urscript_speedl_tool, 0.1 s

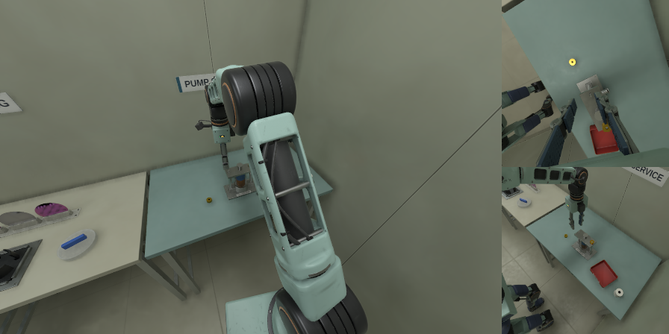R -113 467 569, 0 100 -1, -19 1 98, 44. Base. Camera 691, 0 66 75, 100 0 0

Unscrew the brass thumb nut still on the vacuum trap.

speedl(in_tool([-0.148, 0.081, -0.046, 0.01, -0.03, 1.60]), a=5)
rq_move(174)
set_base([0.000, 0.000, 0.00])
